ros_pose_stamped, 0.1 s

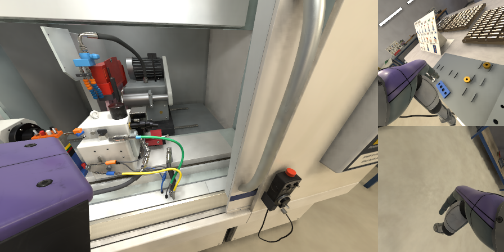R 60 -372 640, -48 4 -88, 68 -62 -39, 13, tips 14 27 125, 15 67 125, 6 43 74, -10 40 66. L -413 351 1082, -1 -1 -100, 91 41 -2, 68, tips 15 9 124, 15 -103 125, 6 -44 74, -10 -40 66. Base. Head 37 31. Camera 75 54 1457, 68 52 -52, 60 -80 0
right_pose: {position: {x: 0.0595, y: -0.3721, z: 0.6397}, orientation: {x: -0.875, y: -0.416, z: 0.213, w: 0.124}}
right_gripper: {position: 0.0131}
right_thumb: {thumb_x: 0.0144, thumb_y: 0.0270, thumb_z: 0.1246}
right_index: {index_x: 0.0151, index_y: 0.0667, index_z: 0.1254}
right_middle: {middle_x: 0.0062, middle_y: 0.0435, middle_z: 0.0742}
right_ring: {ring_x: -0.0098, ring_y: 0.0402, ring_z: 0.0656}
left_pose: {position: {x: -0.4128, y: 0.3509, z: 1.0820}, orientation: {x: -0.543, y: -0.840, z: 0.009, w: 0.001}}
left_gripper: {position: 0.0677}
left_thumb: {thumb_x: 0.0150, thumb_y: 0.0095, thumb_z: 0.1237}
left_index: {index_x: 0.0150, index_y: -0.1027, index_z: 0.1247}
left_middle: {middle_x: 0.0062, middle_y: -0.0438, middle_z: 0.0741}
left_ring: {ring_x: -0.0099, ring_y: -0.0403, ring_z: 0.0662}
base: {forward: 0.0000, left: 0.0000, turn_left: 0.000}
head: {pan: 0.649, tilt: 0.549}

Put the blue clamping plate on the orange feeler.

right_gripper: {position: 0.0128}
right_thumb: {thumb_x: 0.0145, thumb_y: 0.0275, thumb_z: 0.1241}
right_index: {index_x: 0.0149, index_y: 0.0658, index_z: 0.1249}
right_middle: {middle_x: 0.0063, middle_y: 0.0432, middle_z: 0.0740}
right_ring: {ring_x: -0.0098, ring_y: 0.0402, ring_z: 0.0657}
left_pose: {position: {x: -0.4370, y: 0.3048, z: 1.0560}, orientation: {x: -0.502, y: -0.865, z: 0.013, w: 0.002}}
left_gripper: {position: 0.0674}
left_thumb: {thumb_x: 0.0149, thumb_y: 0.0089, thumb_z: 0.1243}
left_index: {index_x: 0.0151, index_y: -0.1025, index_z: 0.1247}
left_middle: {middle_x: 0.0062, middle_y: -0.0439, middle_z: 0.0741}
left_ring: {ring_x: -0.0098, ring_y: -0.0402, ring_z: 0.0654}
base: {forward: -0.0001, left: -0.0001, turn_left: 0.000}
